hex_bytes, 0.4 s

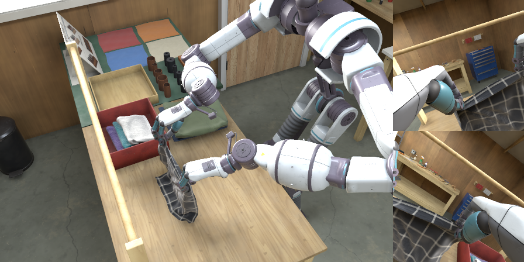R -172 981 940, -38 91 -16, -84 -41 -35, 0, tips 20 52 153, 30 64 155, 5 63 154. L -78 983 730, -46 88 11, 84 39 38, 0, tips 23 -47 154, 26 -64 155, 5 -58 153. Base. Camera 1221, -3 71 71, 100 4 0

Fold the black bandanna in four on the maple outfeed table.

7FA5F98A07B78077FCFFF8008008008008008008008008007CCA0089884F7A280EFFF800800800800800800800800800800800800
